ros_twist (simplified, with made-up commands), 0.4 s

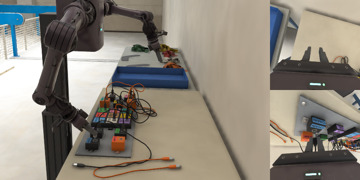R 143 -312 77, 61 36 -71, -51 86 0, 14. L 440 423 251, 37 6 -93, 17 -98 0, 28. Base. Camera 385 -1541 670, -5 95 -31, 100 6 2

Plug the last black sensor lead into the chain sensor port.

right_twist: {linear: {x: -0.002, y: -0.002, z: -0.028}, angular: {x: 0.02, y: -0.05, z: 0.00}}
right_gripper: {position: 0.000}
left_twist: {linear: {x: 0.000, y: 0.000, z: 0.000}, angular: {x: 0.00, y: 0.00, z: 0.00}}
left_gripper: {position: 0.028}
cmd_vel: {linear: {x: 0.000, y: 0.000}, angular: {z: 0.000}}
